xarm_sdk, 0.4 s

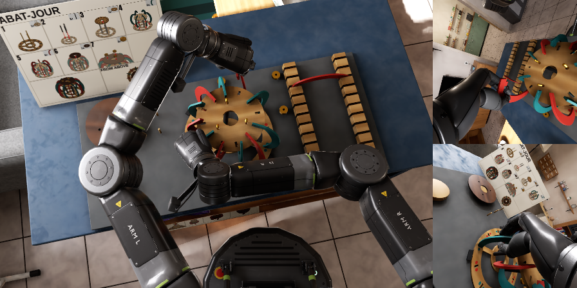R 398 256 147, 20 -11 -97, 78 62 9, 15, tips 15 32 124, 23 62 126, 6 62 125, -10 40 66, -21 39 59. L 578 151 268, 33 -11 -94, 32 95 0, 0, tips 15 -42 123, 23 -51 125, 5 -53 125, -10 -43 56, -22 -42 51. Base. Camera 138 190 1165, 27 1 -96, 0 -100 -1
right.set_servo_cartesian([397.6, 255.6, 147.2, 174.7, 12.2, 127.4])
right.set_gripper_position(132)
right.move_thumb(14.7, 31.9, 124.1)
right.move_index(23.4, 61.8, 125.6)
right.move_middle(6.2, 61.7, 125.4)
right.move_ring(-9.9, 39.8, 66.2)
right.move_little(-21.2, 38.9, 59.1)
left.set_servo_cartesian([577.8, 150.6, 268.0, 179.9, 20.0, 161.6])
left.set_gripper_position(0)
left.move_thumb(14.6, -41.5, 123.2)
left.move_index(23.0, -51.0, 124.6)
left.move_middle(5.1, -53.4, 124.7)
left.move_ring(-10.1, -42.7, 55.8)
left.move_little(-21.9, -42.0, 50.8)
base.move(0.0, 0.0, 0.0)

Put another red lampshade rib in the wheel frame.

right.set_servo_cartesian([395.6, 257.6, 151.3, 174.8, 12.0, 127.3])
right.set_gripper_position(133)
right.move_thumb(14.6, 31.8, 124.0)
right.move_index(23.3, 61.7, 125.6)
right.move_middle(6.2, 61.8, 125.3)
right.move_ring(-10.0, 40.3, 68.3)
right.move_little(-20.6, 39.0, 59.7)
left.set_servo_cartesian([578.1, 150.4, 267.9, 179.9, 20.0, 161.5])
left.move_thumb(12.6, -56.4, 117.2)
left.move_index(22.3, -47.9, 123.5)
left.move_middle(5.1, -42.4, 118.9)
left.move_ring(-10.3, -42.9, 55.6)
left.move_little(-21.2, -41.2, 51.6)
